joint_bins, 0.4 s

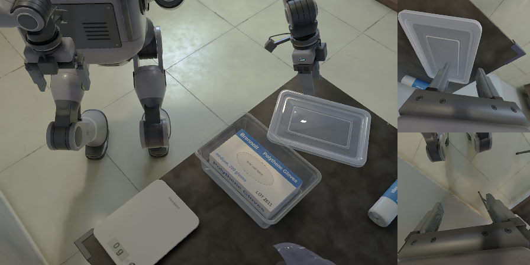R joints 120 10 -90 96 -60 92 -93, 341 2 164, 0 0 -100, 0 100 0, 94. L joints 41 124 -51 110 94 -62 63, 286 628 84, 24 31 -92, -89 45 -8, 56. Torso joints 113. Camera 942 291 829, -56 3 -83, 4 100 1

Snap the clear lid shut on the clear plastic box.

128 128 128 128 128 128 128 255 124 107 114 86 122 143 116 152 128
